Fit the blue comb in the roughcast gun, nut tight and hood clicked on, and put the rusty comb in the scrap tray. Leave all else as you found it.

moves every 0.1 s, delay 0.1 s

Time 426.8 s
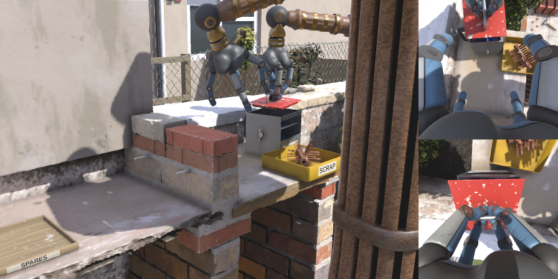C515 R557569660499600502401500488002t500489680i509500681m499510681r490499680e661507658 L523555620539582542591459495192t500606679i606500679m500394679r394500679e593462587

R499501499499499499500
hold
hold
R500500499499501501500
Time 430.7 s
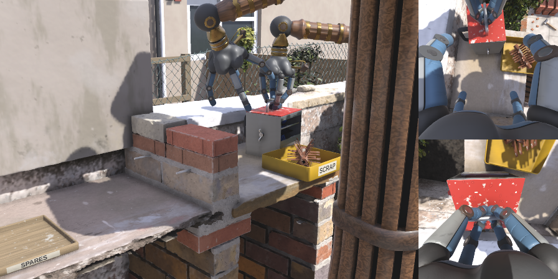C515 R557576660493600495401493488002t500489680i509499681m500510681r490499680e665513654 L523555620539582542591459495192t500606679i606500679m500394679r394500679e593462587

hold
R499501498
R499502498
R500501499
hold
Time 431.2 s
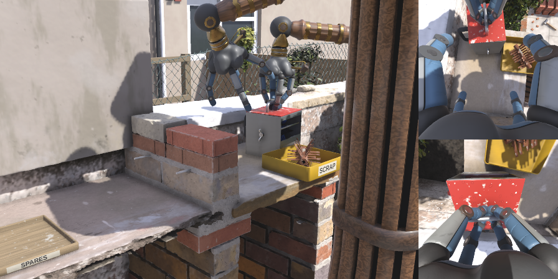C515 R557577660493600495401493488002t500489680i509500681m499510681r490499680e664514654 L523555620539582542591459495192t500606679i606500679m500394679r394500679e593462587

R499500498
R499499498
R500500498
R500499499
R499498499
R499499499
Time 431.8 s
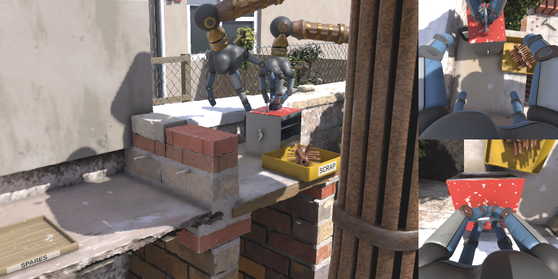C515 R557577660493600495401493488002t500489680i509500681m499510681r490499680e665514654 L523555620539582542591459495192t500606679i606500679m500394679r394500679e593462587

R499501499
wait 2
R500501499
R500500500
R501499500
hold
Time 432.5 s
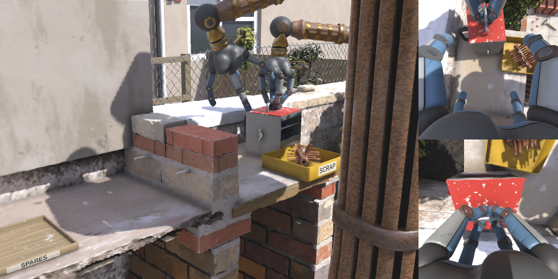C515 R557577661493600495401493488002t500489680i509500681m499510681r490499680e665514654 L523555620539582542591459495192t500606679i606500679m500394679r394500679e593462587

R501498498
R501498497
R500500497
R500501498
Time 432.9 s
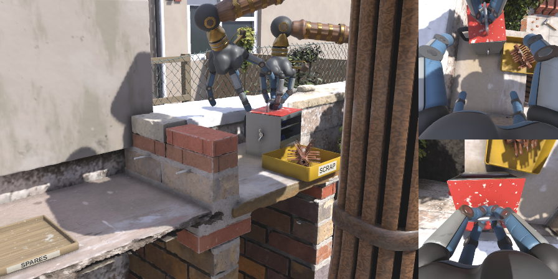C515 R557576660493600495401493488002t500489680i509500681m499510681r490499680e665514654 L523555620539582542591459495192t500606679i606500679m500394679r394500679e593462587

R500501498
R499501498
hold
R499500498
R499499497
R499500496
R498499497
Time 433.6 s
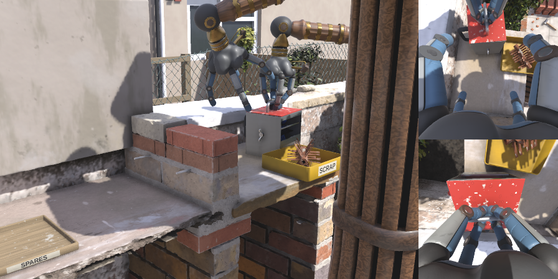C515 R557577660493600495401493488002t500489680i509499681m499510681r490499680e665514654 L523555620539582542591459495192t500606679i606500679m500394679r394500679e593462587

R498497497
R499499498
R499498500
hold
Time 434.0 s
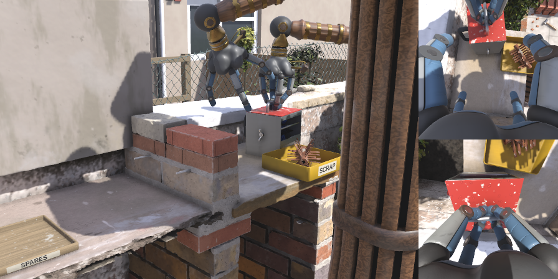C515 R556577660493600495401493488002t500489680i509500681m499510681r490499680e664514654 L523555620539582542591459495192t500606679i606500679m500394679r394500679e593462587

R499500500
R499501499
R499501499
R499501499
R500501498
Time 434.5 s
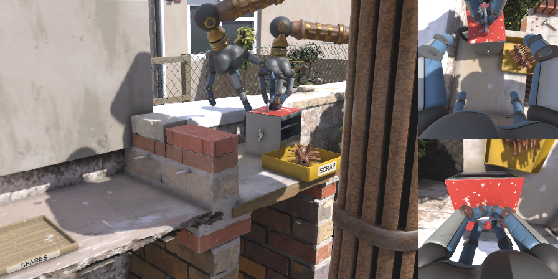C515 R556577660493600495401493488002t500489680i509499681m499510681r490499680e664514654 L523555620539582542591459495192t500606679i606500679m500394679r394500679e593462587

R500501499
R499500501
hold
R500499500
R501498501
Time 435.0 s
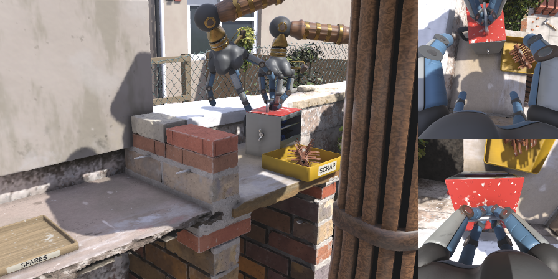C515 R556577660493600494401493488002t500488680i509499681m500510681r490499680e664514654 L523555620539582542591459495192t500606679i606500679m500394679r394500679e593462587

R500499501
R500500499
R500501498
hold
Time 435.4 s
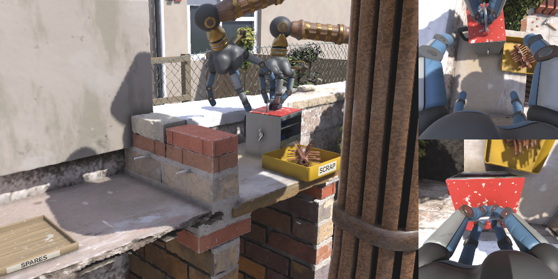C515 R556577660493600495401493488002t500489680i509500681m499510681r490499680e664514654 L523555620539582542591459495192t500606679i606500679m500394679r394500679e593462587

R499502499
R500501500
R501500500
R501500501
hold
R502499500
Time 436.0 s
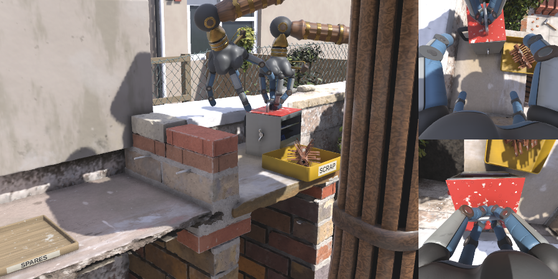C515 R557577661493600495401493488002t500489680i509500681m499510681r490499680e664514654 L523555620539582542591459495192t500606679i606500679m500394679r394500679e593462587

R501499499
R500500498
R499501498
R499501498
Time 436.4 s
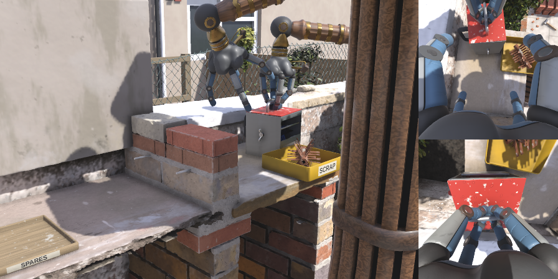C515 R557577661493600495401493488002t500489680i509499681m499510681r490499680e665514654 L523555620539582542591459495192t500606679i606500679m500394679r394500679e593462587

R499502498
R500501497
R501500497
R500500497
R500499497
R501498496
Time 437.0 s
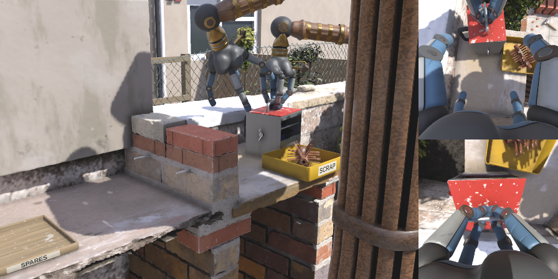C515 R557577661493600495401493488002t500489680i509500681m499510681r490499680e665514654 L523555620539582542591459495192t500606679i606500679m500394679r394500679e593462587

R500499496
hold
R500498497
R500499497
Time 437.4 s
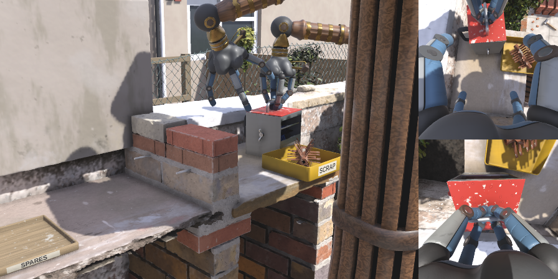C515 R557577660493600495401493488002t500489680i509500681m499510681r490499680e665515654 L523555620539582542591459495192t500606679i606500679m500394679r394500679e593462587

R499500497
R499501497t500509495i486500492m501486492r513501493
Rt500504497i492501495m500492495r507500496
R500501497t500506497i489500494m501489494r509501495
Rt500510495i484500491m501484491r515501492
R498500497t500512493i481500489m501481489r517501490
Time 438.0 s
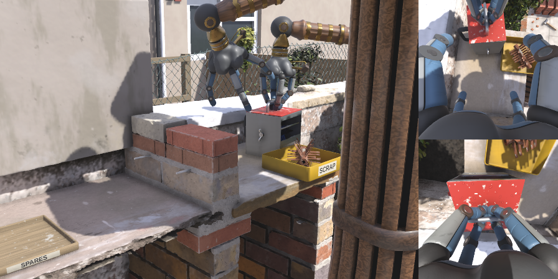C515 R557577660493600495401493488003t500488680i509500681m499511681r489499680e665515654 L523555620539582542591459495192t500606679i606500679m500394679r394500679e593462587

R498499496
Rt500511494
R499498498
R498498498
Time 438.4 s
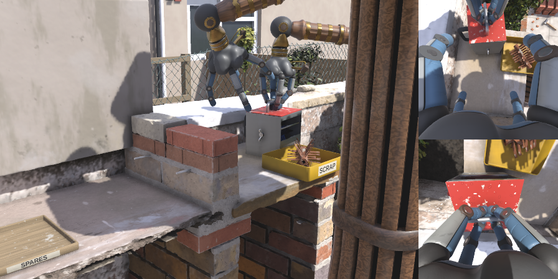C515 R557577660493600495401493488002t500489679i509500681m499510681r490499680e665515654 L523555620539582542591459495192t500606679i606500679m500394679r394500679e593462587

R498499497i482500490
R499500498
R500501498
Rt500509495i486500492m501486492r513501493
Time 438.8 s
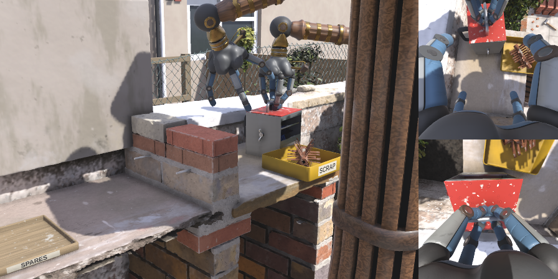C515 R556577659493600495401493488002t500489680i509500681m499510681r490499680e664515654 L523555620539582542591459495192t500606679i606500679m500394679r394500679e593462587

R500501499t500504498i492500496m500492496r507500497
Rt500507496i487500493m500487493r511500494
R499502498t500511493i482500489m501481489r517500490
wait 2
R500501499t500511494
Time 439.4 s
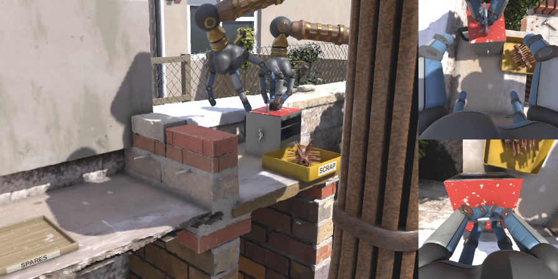C515 R556577659493600495401493488002t500488679i509500681m499510681r490499680e664515654 L523555620539582542591459495192t500606679i606500679m500394679r394500679e593462587

hold
R500499499
R500498500
R500497500
R500495499t500509496i486500492m501486492r513501493
R500495498t500506497i490500494m501490494r509501495
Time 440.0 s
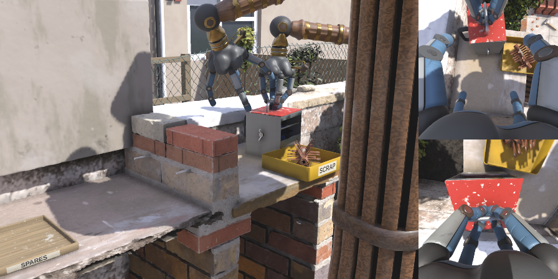C515 R556576660493600495401493488003t500488680i509500681m499510681r490499680e664515654 L523555620539582542591459495192t500606679i606500679m500394679r394500679e593462587

R500496499t500509495i486500492m501486492r512501493
R499499499
R499501499t500510495i484500491m500484491r514501492
R499502498t500509495i486500492m500486492r513500493
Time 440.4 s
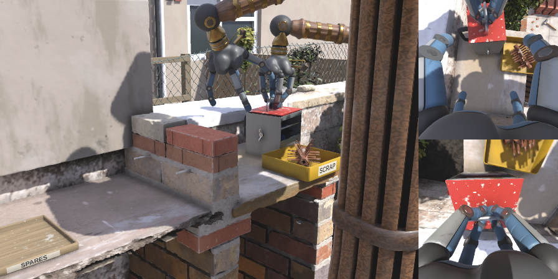C515 R556576660493600495401493488003t500488680i509500681m499511681r490500680e664515654 L523555620539582542591459495192t500606679i606500679m500394679r394500679e593462587

R500502498i484500491m501484491r514500492
R500502498i486500492m501486492r512500493
Rt500506496i490500494m501489494r509501495
R499501499t500507496i488500493m501488493r510501494
Rt500508496i487500493m501486493r512501494
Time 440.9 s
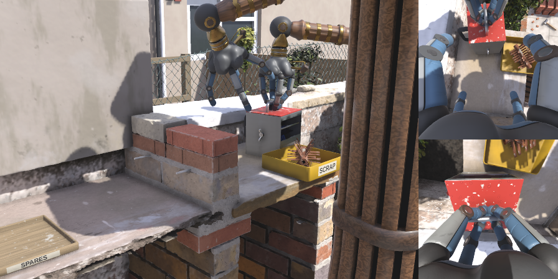C515 R556577660493600495401493488003t500488680i510500681m500511681r490499680e664515654 L523555620539582542591459495192t500606679i606500679m500394679r394500679e593462587

R500502499t500509496i485500492m500485492r513501493
Rt500510495i484500491m500484491r514501492
Rt500511494i482500490m500482490r516501491
R499501499i482500489m500482489r516500490
R499500500
R499500501
R499499500
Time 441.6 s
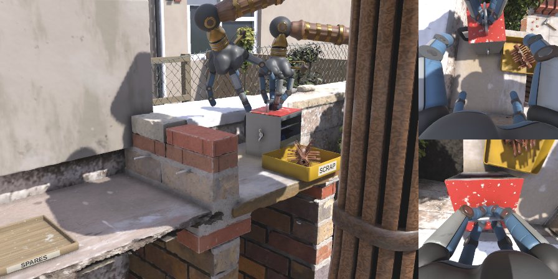C515 R556577660493600495401493488002t500489680i509500681m499510681r490499680e664515654 L523555620539582542591459495192t500606679i606500679m500394679r394500679e593462587

R498498500i482500490
R499498501t500510494i484500491m501484491r514501492
R499500500t500509495i485500492m501486492r513501493
R499501500t500510494i483501491m500484491r514501492
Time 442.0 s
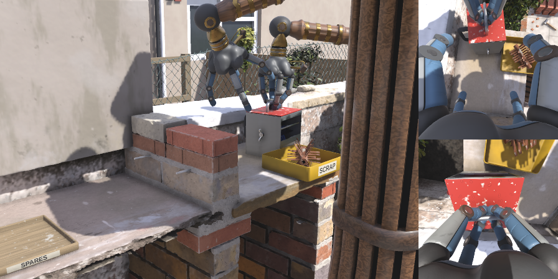C515 R556577660493600495401493488002t500488680i509499681m500510681r490499680e664515654 L523555620539582542591459495192t500606679i606500679m500394679r394500679e593462587

R500501499t500511494i482501490m500483490r516501491
Ri481501489m500482489
R500502499
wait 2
R499501500
R499500502
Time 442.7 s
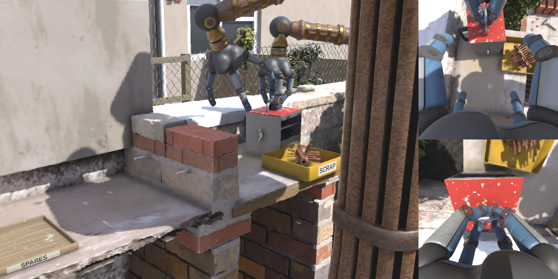C515 R556577660493600495401493488002t500488680i509500681m499510681r490499680e664515654 L523555620539582542591459495192t500606679i606500679m500394679r394500679e593462587

Rr516501490
R500499502
hold
R500500500
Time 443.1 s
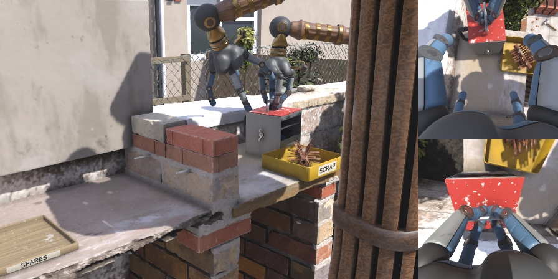C515 R556577660493600494401493488002t500488680i509500681m499510680r490499680e664515654 L523555620539582542591459495192t500606679i606500679m500394679r394500679e593462587

R500500499
R500501499
hold
R500502500
R500501501
R501500502
R501500500
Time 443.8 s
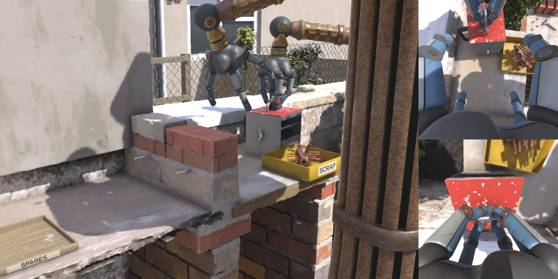C515 R556577660493600495401493488002t500488680i509500681m499510681r490499680e664515654 L523555620539582542591459495192t500606679i606500679m500394679r394500679e593462587

R500501499t500511494
hold
R500502499
hold
R500501500
R501500501
R502500502
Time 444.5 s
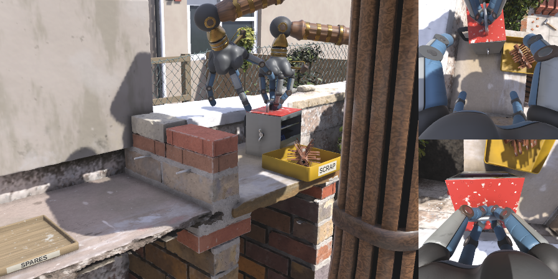C515 R556577660493600495401493488002t500489680i509500681m499510681r490499680e664515654 L523555620539582542591459495192t500606679i606500679m500394679r394500679e593462587

R502499503
R501499500
R500499497
R500500497t500510495i484500491m501484491r514501492
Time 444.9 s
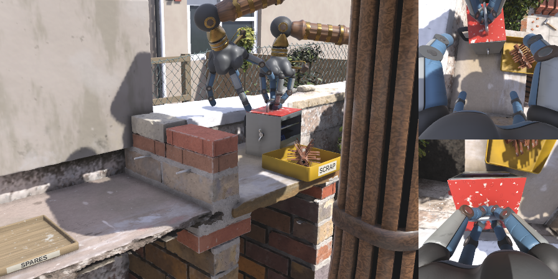C515 R557577661493600495401493488002t500489680i509500681m499510681r490499680e665515653 L523555620539582542591459495192t500606679i606500679m500394679r394500679e593462587

R499501498t500507497i488500494m501488494r510501495
R499502498i489500494m501489494
Rt500508496i487500493m501487493r511500494
R500501499t500508495i486500492m501485492r513500493
R501500499t500509494i484500491m501484491r514500492
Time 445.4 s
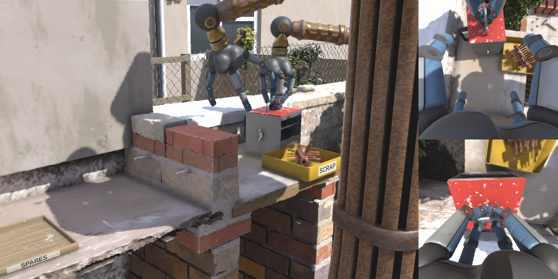C515 R557577661493600495401493488003t500489680i509500681m499511681r489500680e665515653 L523555620539582542591459495192t500606679i606500679m500394679r394500679e593462587

Rt500510494i483500490m501483490r515500491
R501499498t500511494i482500489m501481489r517500490
R502499497t500511494
R501499498
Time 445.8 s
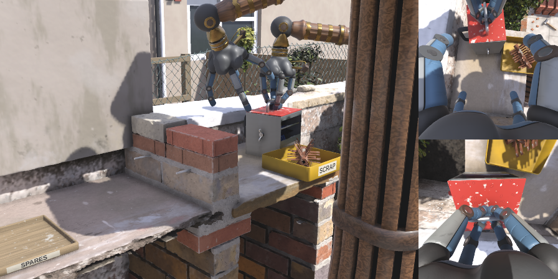C515 R558577661493600495401493488003t500489680i509500681m499511681r490500680e665516653 L523555620539582542591459495192t500606679i606500679m500394679r394500679e593462587

R500497498
R500496498
R500495499
R500495499t500509495i486500492m501485492r513500493
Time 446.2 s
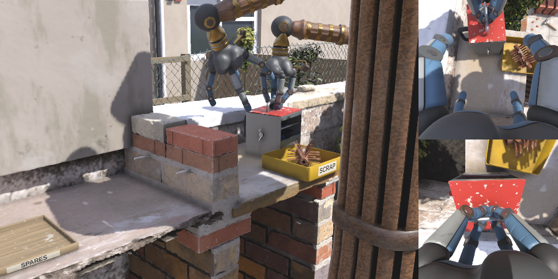C515 R558576661493600495401493488002t500489680i509500681m499511681r490500680e665515653 L523555620539582542591459495192t500606679i606500679m500394679r394500679e593462587

R500495498t500504497i492499495m500492495r507500496
R500495498t500508496i487500493m501487493r511500494
R499498498i486500492m501485492r513501493
R499501498
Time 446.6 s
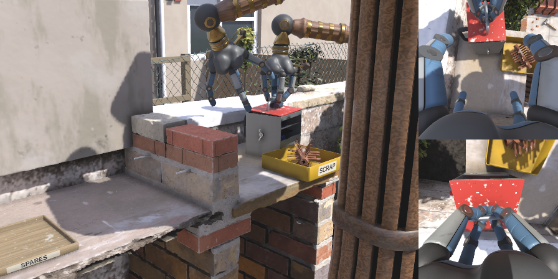C515 R558574661493600495401493488003t500488680i510500681m499511681r489499680e665515654 L523555620539582542591459495192t500606679i606500679m500394679r394500679e593462587

R499502498t500509495
R500501498t500510494i484500491m501484491r514500492
R500501498t500511494i483500490m501483490r515500491
R500502498t500511494i481500490m501481489r517500490
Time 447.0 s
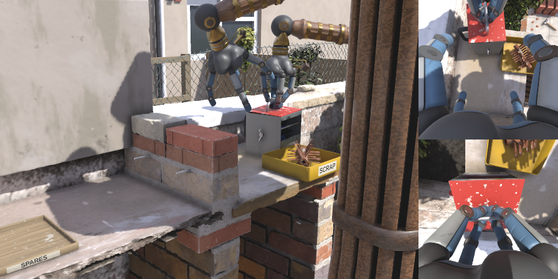C515 R558576660493600495401493488003t500489680i509500681m499511681r490500680e665515653 L523555620539582542591459495192t500606679i606500679m500394679r394500679e593462587

R500502498
Ri482500489
Ri482500489
hold
hold
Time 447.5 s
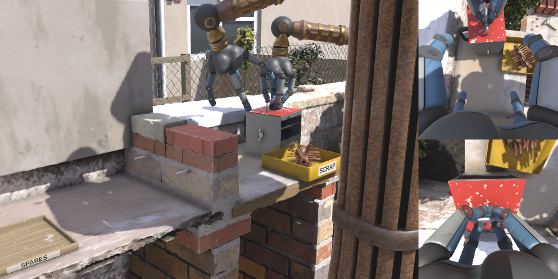C515 R558577660493600495401493488003t500489680i509500681m499511681r490500680e665516653 L523555620539582542591459495192t500606679i606500679m500394679r394500679e593462587

R500501498
R500504498
R500506498t500505497i491500495m501490495r508500496
R500509498t500508496i487500493m501486493r512500494
R500512498t500511494i482500490m501481489r517500490
R500515498
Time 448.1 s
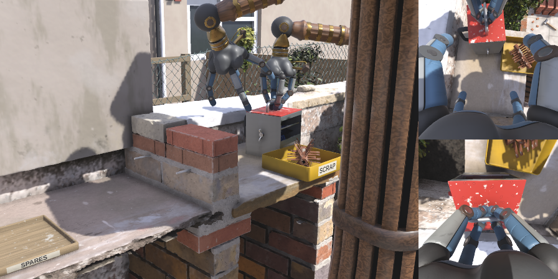C515 R558577660493600495401493488003t500489680i509500681m499511681r490500680e665516653 L523555620539582542591459495192t500606679i606500679m500394679r394500679e593462587

R500517498
R500518498
hold
R500519498
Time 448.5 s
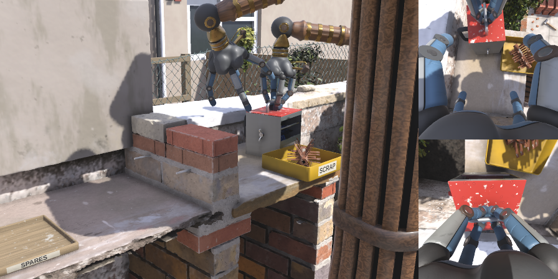C515 R558577660493600495401493488003t500489680i508500681m499511681r490500680e665516653 L523555620539582542591459495192t500606679i606500679m500394679r394500679e593462587

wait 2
R500518498
R500516498i483500490m501482489r516500491
Rt500504496i492500494m501491493r508500494
Rt500491499i509500498m501507497r492500498
Rt500482499i522500499m501518498r481500499
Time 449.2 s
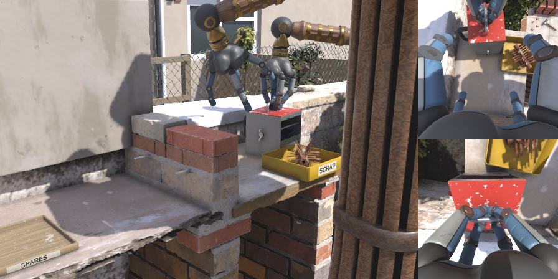C515 R558577660493600495401493488003t500489679i509500680m499511681r490500680e665516653 L523555620539582542591459495192t500606679i606500679m500394679r394500679e593462587

Rt500480501i523500500m501519500r479500501
Rt500477504i525499502m501520502r477500503
Rt500477507i523500504m501519504r476500506
Rt500478508i519500504m501517504r478500506
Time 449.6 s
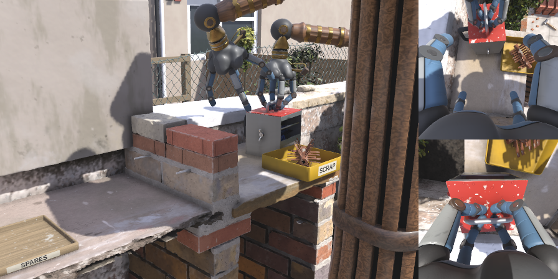C515 R557579660493600495401493488026t500479672i525500675m500525676r478500673e665517653 L523555620539582542591459495192t500606679i606500679m500394679r394500679e593462587

Rt500482508i513500504m500510503r484500506
Rt500493505i499500501m500497500r497500503
Rt500498503i490500498m500488497r505500500
Rt500500502i488500497m500486496r507500499
